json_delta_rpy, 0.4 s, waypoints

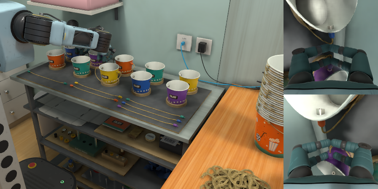R 655 -86 70, 50 9 -86, -86 8 -50, 0, tips 19 -6 108, 19 7 108, -19 12 109, -19 -13 109. L 657 90 78, 53 12 -84, 85 -6 52, 0, tips 19 3 109, 19 -7 111, -19 -6 109, -19 6 109. Base. Camera -575 -1047 707, 75 44 -50, 51 -86 1

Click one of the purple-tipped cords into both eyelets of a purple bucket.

{"right": {"position": {"x": 0.0, "y": 0.9, "z": 0.2}, "rotation": {"roll": -0.1, "pitch": 0.0, "yaw": 0.0}, "thumb": {"thumb_x": 0.0, "thumb_y": 0.3, "thumb_z": -0.6}, "index": {"index_x": 0.0, "index_y": -1.0, "index_z": 0.0}, "middle": {"middle_x": 0.0, "middle_y": -3.6, "middle_z": -2.1}, "ring": {"ring_x": 0.0, "ring_y": 3.0, "ring_z": -1.7}}, "left": {"position": {"x": -1.8, "y": -1.2, "z": 0.2}, "rotation": {"roll": 0.0, "pitch": 0.1, "yaw": 1.5}, "thumb": {"thumb_x": 0.0, "thumb_y": -9.5, "thumb_z": -8.2}, "index": {"index_x": 0.0, "index_y": 16.3, "index_z": -14.7}, "middle": {"middle_x": 0.0, "middle_y": 13.0, "middle_z": -11.5}, "ring": {"ring_x": 0.0, "ring_y": -13.0, "ring_z": -11.6}}, "base": {"forward": 0.0, "left": 0.1, "turn_left": 0.0}}
